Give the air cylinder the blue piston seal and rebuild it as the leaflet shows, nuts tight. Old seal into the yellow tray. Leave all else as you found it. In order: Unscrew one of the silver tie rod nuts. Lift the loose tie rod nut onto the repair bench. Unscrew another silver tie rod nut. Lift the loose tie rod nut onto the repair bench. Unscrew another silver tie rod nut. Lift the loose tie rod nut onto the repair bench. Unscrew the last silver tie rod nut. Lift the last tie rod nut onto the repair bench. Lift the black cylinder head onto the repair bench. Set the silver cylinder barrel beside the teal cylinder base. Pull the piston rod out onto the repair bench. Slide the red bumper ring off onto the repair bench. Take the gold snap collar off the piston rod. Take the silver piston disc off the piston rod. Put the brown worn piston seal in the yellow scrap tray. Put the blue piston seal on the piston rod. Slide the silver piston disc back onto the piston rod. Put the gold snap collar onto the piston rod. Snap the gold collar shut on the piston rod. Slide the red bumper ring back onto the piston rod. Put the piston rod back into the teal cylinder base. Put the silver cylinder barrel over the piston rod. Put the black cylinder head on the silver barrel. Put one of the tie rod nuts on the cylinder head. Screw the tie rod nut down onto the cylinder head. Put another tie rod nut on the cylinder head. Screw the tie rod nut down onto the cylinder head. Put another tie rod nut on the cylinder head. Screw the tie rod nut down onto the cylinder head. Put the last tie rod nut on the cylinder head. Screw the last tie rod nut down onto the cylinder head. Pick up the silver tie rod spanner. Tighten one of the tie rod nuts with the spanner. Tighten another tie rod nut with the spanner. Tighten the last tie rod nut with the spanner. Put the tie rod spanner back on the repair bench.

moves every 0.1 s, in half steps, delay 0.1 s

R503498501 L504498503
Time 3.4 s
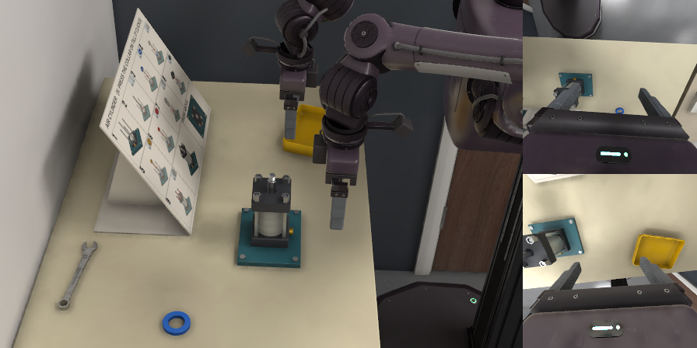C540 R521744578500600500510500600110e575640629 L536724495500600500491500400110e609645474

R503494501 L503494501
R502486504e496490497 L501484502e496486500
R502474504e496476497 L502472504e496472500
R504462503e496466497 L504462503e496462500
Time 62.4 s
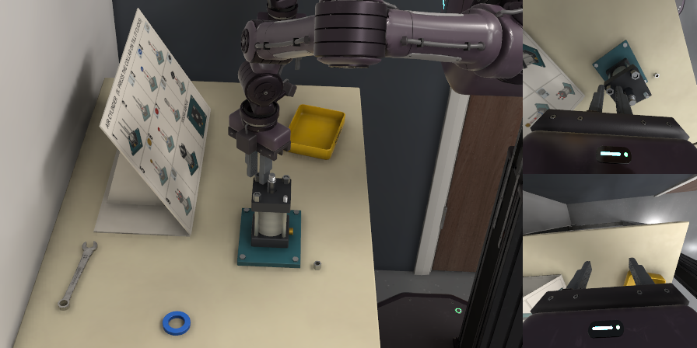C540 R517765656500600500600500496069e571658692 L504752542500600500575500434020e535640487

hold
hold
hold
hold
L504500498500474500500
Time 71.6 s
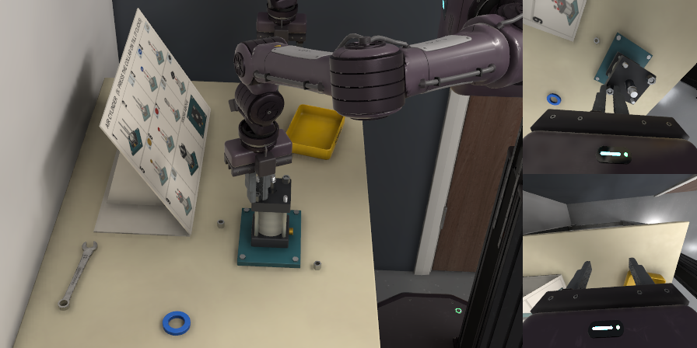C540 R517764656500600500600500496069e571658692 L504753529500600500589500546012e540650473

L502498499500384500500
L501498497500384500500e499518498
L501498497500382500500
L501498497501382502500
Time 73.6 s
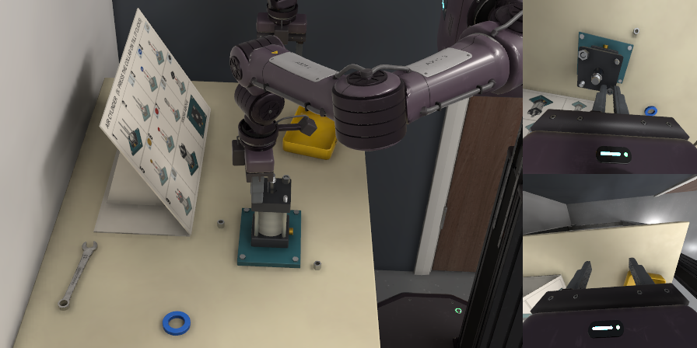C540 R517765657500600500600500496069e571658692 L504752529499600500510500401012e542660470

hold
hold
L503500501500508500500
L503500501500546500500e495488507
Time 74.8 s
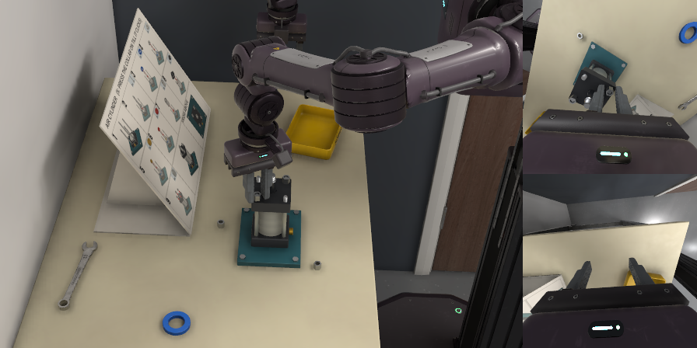C540 R517765656500600500600500496069e571658692 L504752529500600500404500472020e541653471

L502498499498608501500
L502498499498610501500
L502498499500610500500e496478514
L502500499500608500500
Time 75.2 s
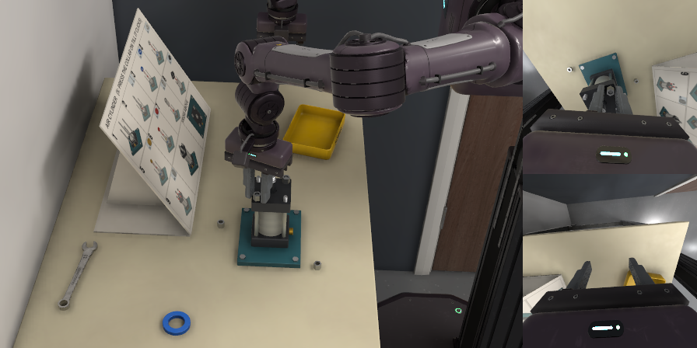C540 R517765656500600500600500496069e571658692 L504752529500600500415500552020e540648473

L502498499500608500500
L504498498500608500500e497498504
L504498498501610502500
L502500499501610502500e498506501
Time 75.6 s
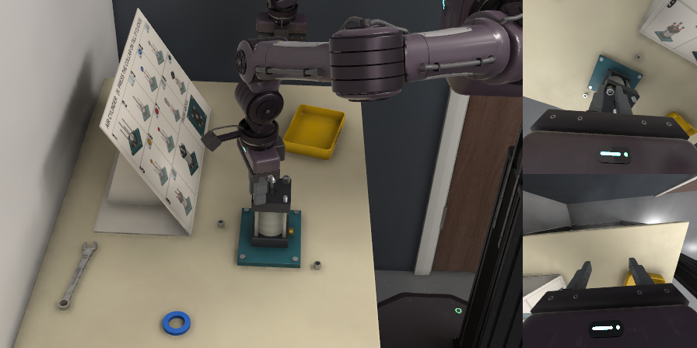C540 R517765656500600500600500496069e571658692 L504752529500600500481500598020e540645475

L502500499500610500500
L501500497500608500500e497502504
L502498499500600500480
L504498498500562500500
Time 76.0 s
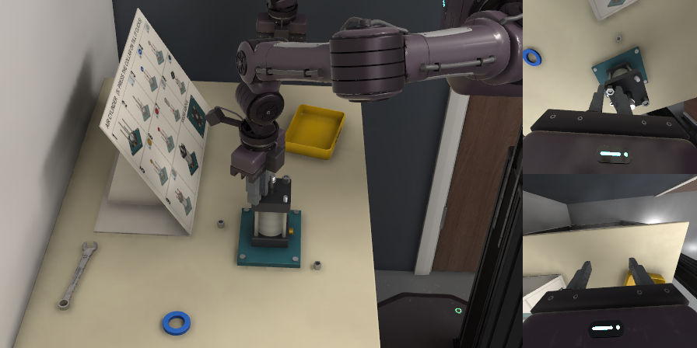C540 R517765656500600500600500496069e571658692 L504752529500600500561500579020e540645475

L502498499500522500500
hold
hold
hold
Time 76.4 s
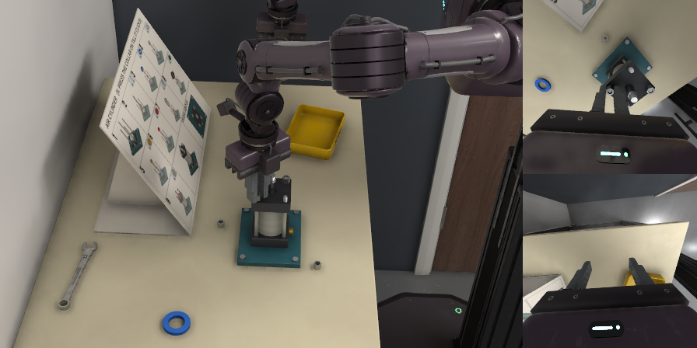C540 R517765656500600500600500496069e571658692 L504752529500600500580500559012e540644476

hold
hold
L504498498500452500500
L504498498500404500500
L503498496500390500500
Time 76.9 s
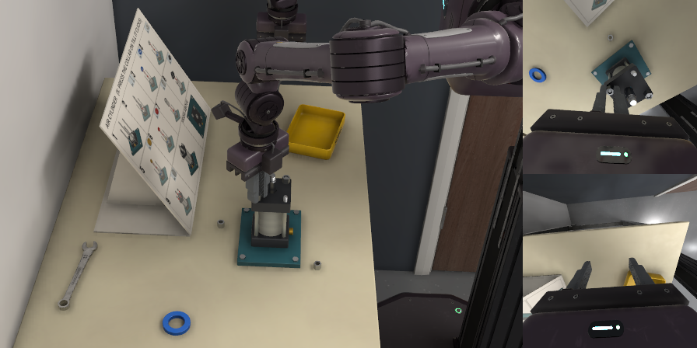C540 R517765656500600500600500496069e571658692 L504752529500600500563500578012e540645475

L503498496500390500500
L503498496500388500500
L503498496500388500500e500518496
L503498496500388500500
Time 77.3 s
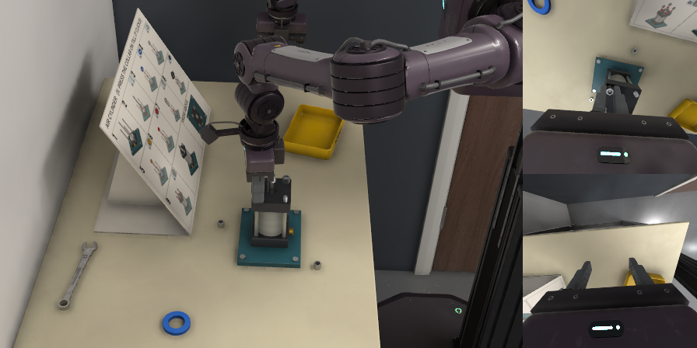C540 R517765657500600500600500496069e571658692 L504752529500600500482500598012e540651472

L503498496500388500500
L503498496500390500500e499520498
L503498496500388500500
L503498496500388500500e498514501
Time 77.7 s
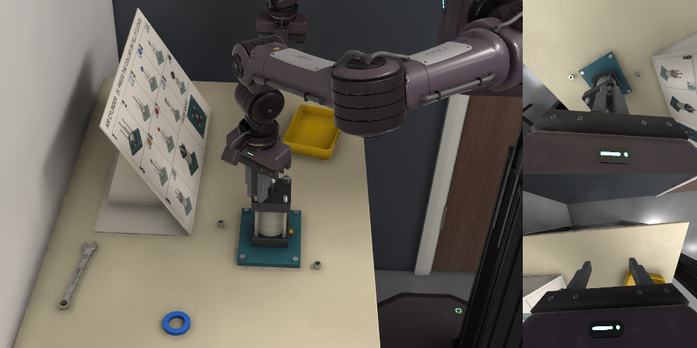C540 R517765657500600500600500496069e571658692 L504752529500600500414500552012e541655471

L503498496500388500500
L503498496500388500500
L504498495500388500500e499500503
L504498495502390499500
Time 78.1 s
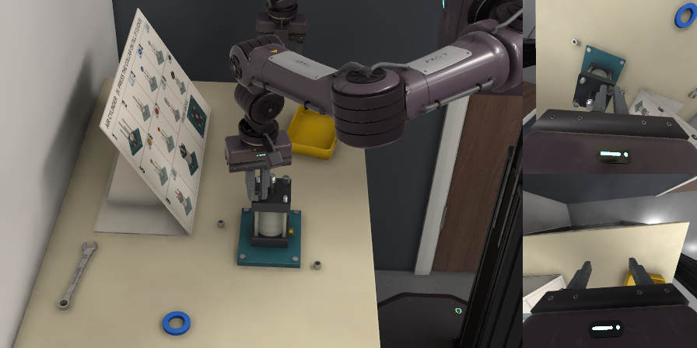C540 R517765657500600500600500496069e571657692 L504752529500600500405500468012e541659470

L504498495500390500500e498500501
L504498495500388500500e497492506
L504498495500388500500
L504498495500388500500e499510503
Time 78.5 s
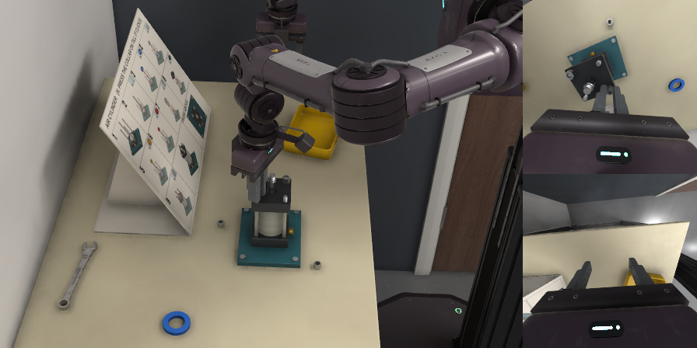C540 R517765656500600500600500496069e571658692 L504752529499600500462500408012e541657470

L504498495502396499510
L504498495502436499508
L505498497500478500500
hold
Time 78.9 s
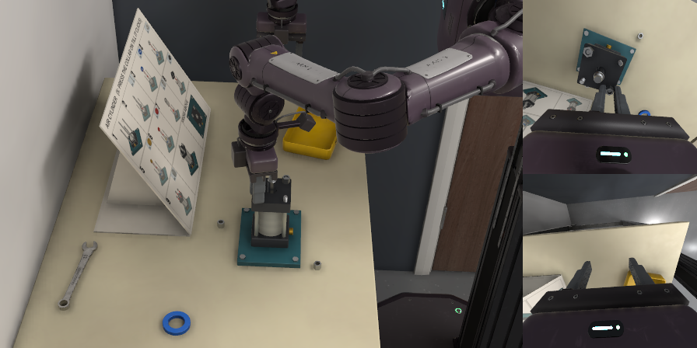C540 R517765656500600500600500496069e571658692 L504752528500600500521500402021e542660469

L502498499500510500500
L500500500500550500500
L501500502500592500500e495486507
L503500501500610500500e491462516
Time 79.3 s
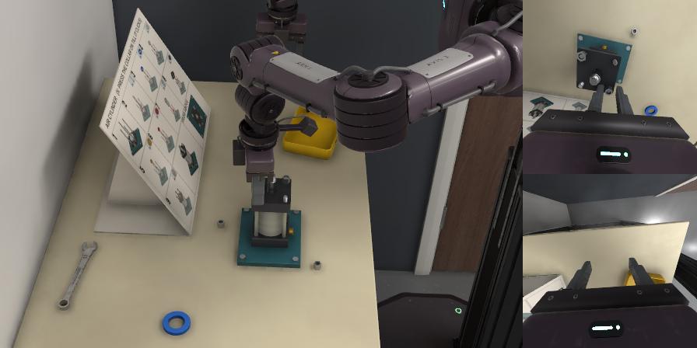C540 R517765656500600500600500496069e571658692 L504752529500600500496500400021e542660469

L502498499500612500500
L504496498500614500500e496472509
L505500497500614500500
L501498497500614500500
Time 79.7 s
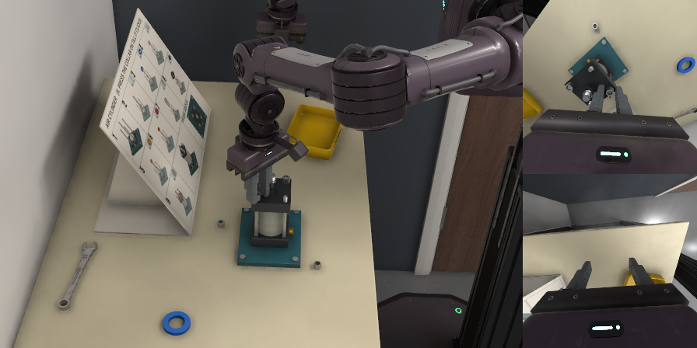C540 R517765656500600500600500496069e571658692 L504752529500600500421500439020e541653471

L501498497500614500500
L502498499501612502500
L503498501501614502500
L504500498498614501500e494478514
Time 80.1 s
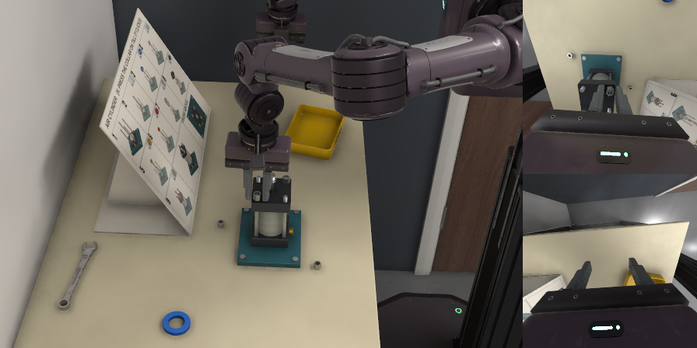C540 R517765656500600500600500496069e571658692 L504752529500600501402500521020e540650472

L502500499498614501500
L502498499500614500500
L502498499500612500500
L504498498500612500500e498502501
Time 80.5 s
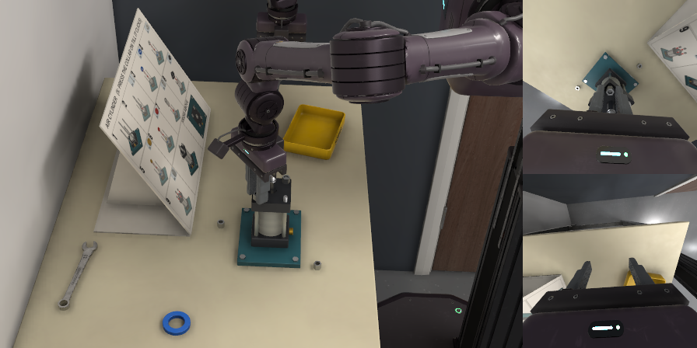C540 R517765656500600500600500496069e571658692 L504752529500600500454500589020e540645475

L502498499501614502500
L503500496500614500500e498504501
L502498499500614500500
L502500499500614500500e498504501
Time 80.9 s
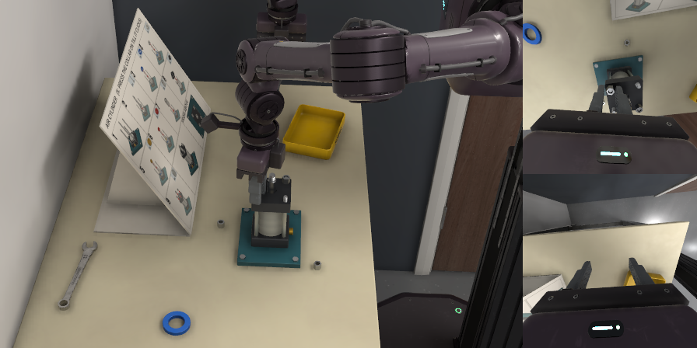C540 R517765656500600500600500496069e571658692 L504752529500600500538500593020e540645475

L502498499500614500500
L504500498500612500500e498504501
L502498499501612502500
L504500498500614500500e498504501
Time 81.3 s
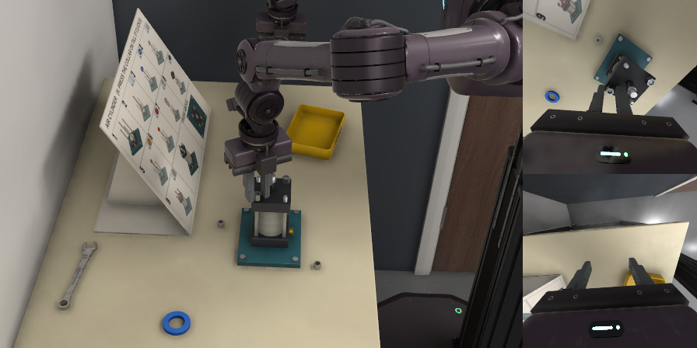C540 R517765656500600500600500496069e571658692 L504752529500600500595500531020e540645475

L502498499500606500480
L504500498500564500500
L502498499500522500500
hold
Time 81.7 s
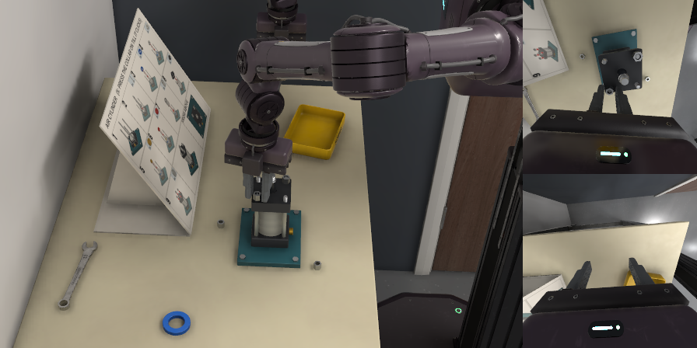C540 R517765656500600500600500496069e571658692 L504752529500600500595500470016e540644475

hold
hold
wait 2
L504498498500450500500
L504498498500400500500
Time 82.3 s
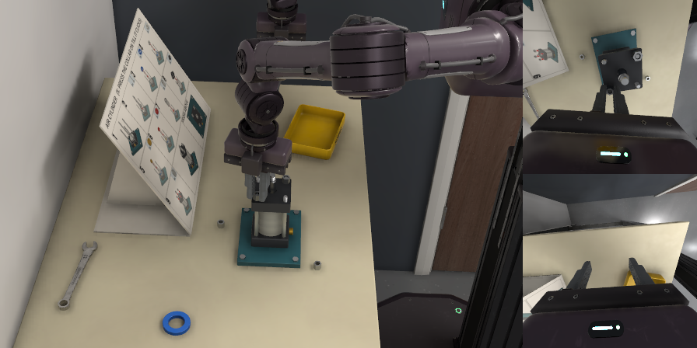C540 R517765656500600500600500496069e571658692 L504752529500600500597500475012e540644475

L504498498500384500500
L504498498500384500500
L504498498500384500500
L504498498500384500500
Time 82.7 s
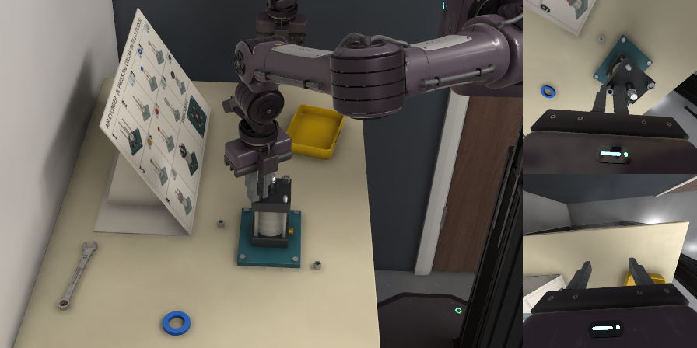C540 R517765656500600500600500496069e571658692 L504752529500600500581500558012e540649473

L503498496500382500500e500518496
L503498496500382500500
L503498496500382500500
L503498496501384502500
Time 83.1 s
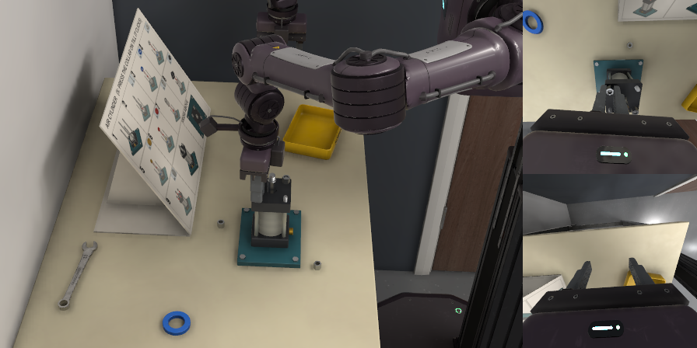C540 R517765657500600500600500496069e571658692 L504752529500600500504500600012e541654471

L503498496501384502500e500502500
L503498496500382500500e495492507
L503498496500382500500
L503498496500384500500e498498501
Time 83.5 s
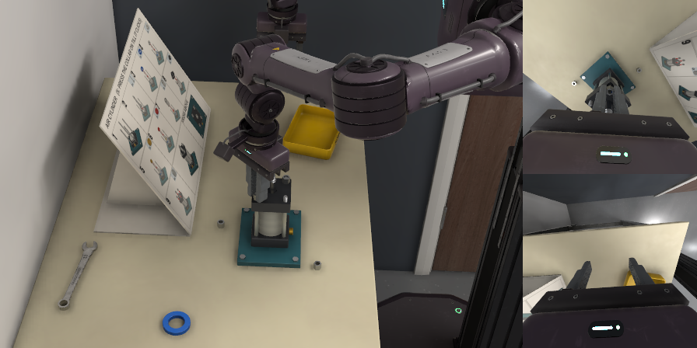C540 R517764657500600500600500495069e571658692 L504752529499600500425500566012e541656470

L503498496502384499500e497494506
L503498496500384500500e498496501
L503498496500382500500e498498501
L504498495502382499500
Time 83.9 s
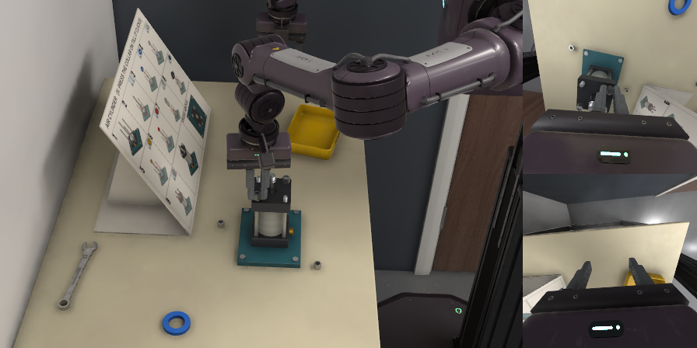C540 R517765657500600500600500496069e571657692 L504752529499600500402499482012e541656470

L504498495500384500500e497496504
L504498495500384500500
L504498495502384499500e500510500
L504498495502390499510
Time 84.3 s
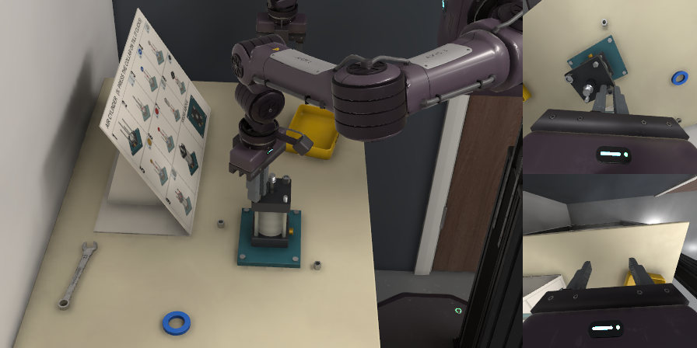C540 R517765657500600500600500496069e571658692 L504752529499600500453500412012e541656470

L504498495500432500508
hold
hold
hold
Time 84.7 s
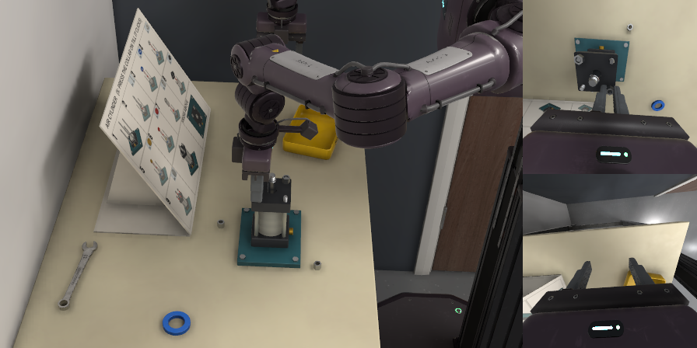C540 R517765656500600500600500496069e571658692 L504752529499600500492500400013e541658470

L504498498500500500500
L502500499500508500500
L500500500500550500500e495486507
L500498500500592500500
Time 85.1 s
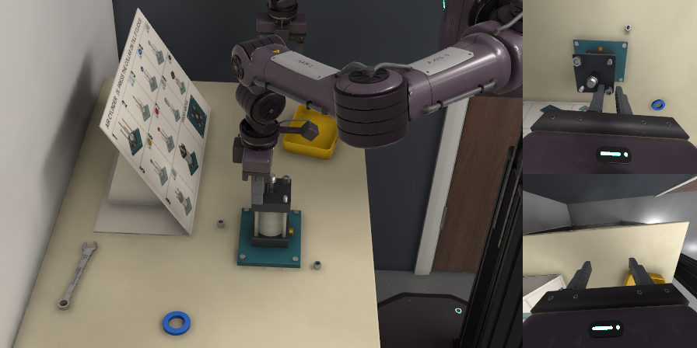C540 R517765656500600500600500496069e571658692 L504752528499600500485500401020e542658469

L503498501500610500500
L504500500500612500500
L504498498500614500500e496480509
L502498499500614500500
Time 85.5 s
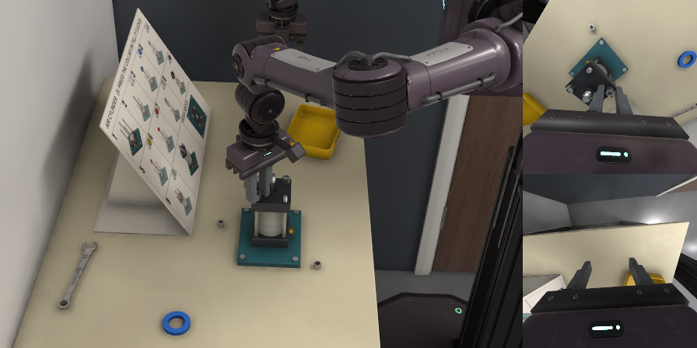C540 R517765656500600500600500496069e571658692 L504752529500600500417500445020e541655470

L502498499500614500500
L502498499500612500500e496478509
L502498499501614502500
L502498499499614503500e493476517
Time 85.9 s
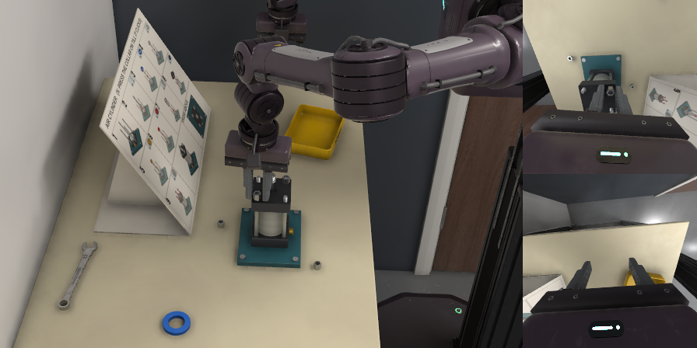C540 R517764656500600500600500496069e571658692 L504752529500600500404500528020e540650472

L504500498498614501500
L502498499500612500500
L502500499500612500500
L501498497500614500500e497498506
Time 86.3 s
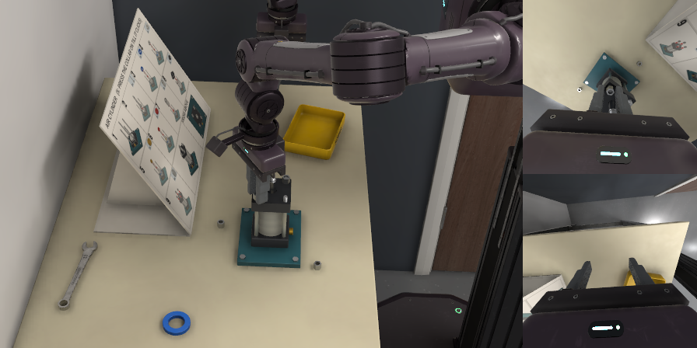C540 R517765656500600500600500496069e571658692 L504752529500600500460500592020e540645475

L504498498500614500500
L504500498501614502500e500500500
L502498499501614502500e498508501
L504498498500614500500
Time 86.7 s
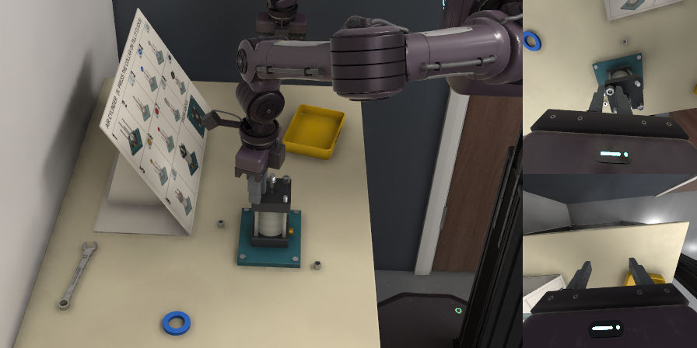C540 R517765656500600500600500496069e571658692 L504752529499600500545500589020e540644475

L502498499500612500500e497502504
L502500499500612500500e496510502
L503500496500614500500
L501498497500614500500e497500504
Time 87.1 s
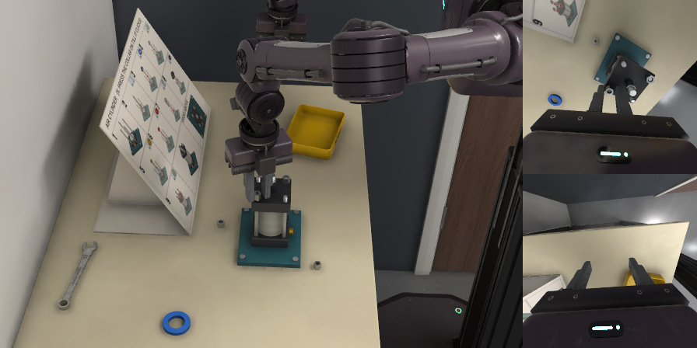C540 R517764656500600500600500496069e571658692 L504752529500600500597500524020e540645475

L502498499500614500500
L504500498500606500500
L503498501500566500500
L503498501500522500500
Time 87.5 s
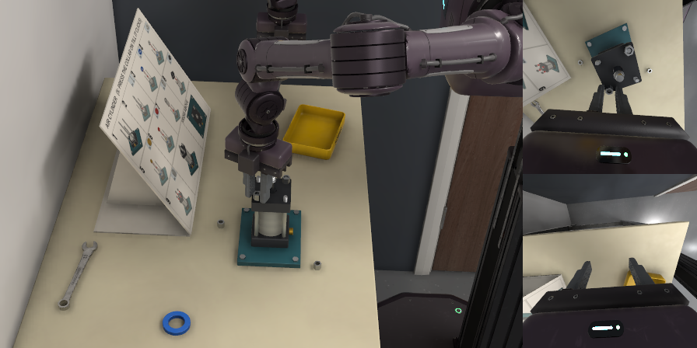C540 R517765656500600500600500496069e571658692 L504752528500600500585500447020e540643476

hold
hold
L503500496500500500480
hold
hold
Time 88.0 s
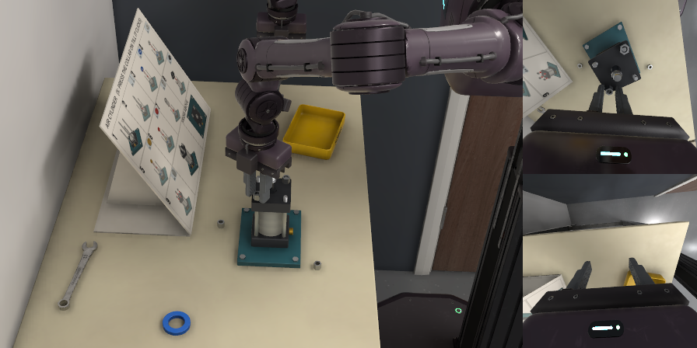C540 R517765656500600500600500496069e571658692 L504752529500600500582500443020e540642476

hold
hold
hold
L504498498500492500500
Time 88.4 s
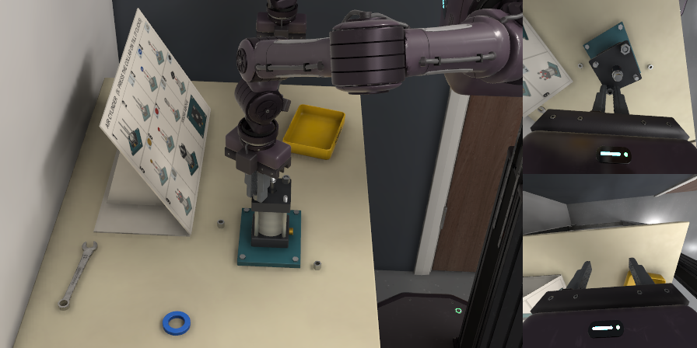C540 R517765657500600500600500496069e571658692 L504752529500600500582500443012e540642476

L504498498500452500500
L504498498500410500500
L504498498500392500500
L504498498500390500500
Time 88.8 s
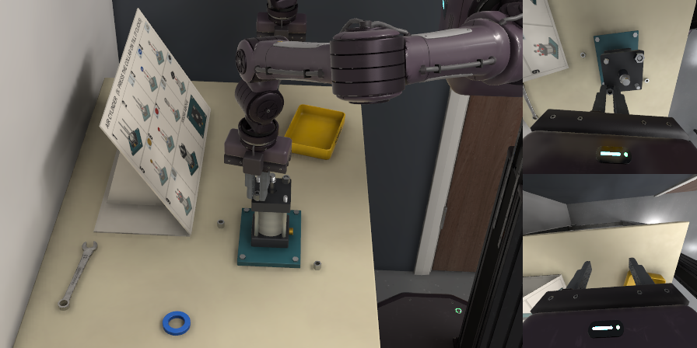C540 R517765656500600500600500496069e571658692 L504752529500600500599500486012e540645475

L504498498500390500500e498520496
L504498498500390500500
L504498498500390500500
L504498498500388500500
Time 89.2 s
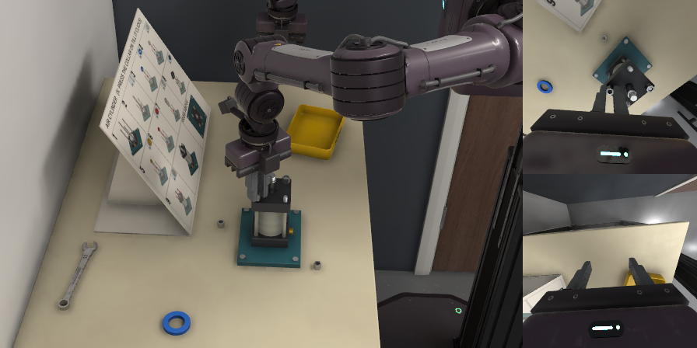C540 R517765656500600500600500496069e571658692 L504752529500600500576500565012e540650473

L503498496500388500500e499518498
L503498496501390502500
L503498496500390500500
L503498496500390500500e498514501
